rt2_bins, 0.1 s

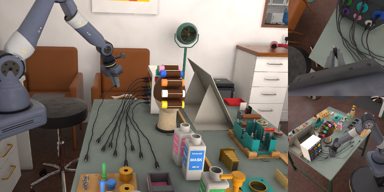R 584 -105 135, 39 -1 -92, -2 -100 0, 12. Base. Camera -439 -1042 545, 76 56 -32, 60 -80 4

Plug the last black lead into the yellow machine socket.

0 131 114 133 129 128 112 255 128 128 128
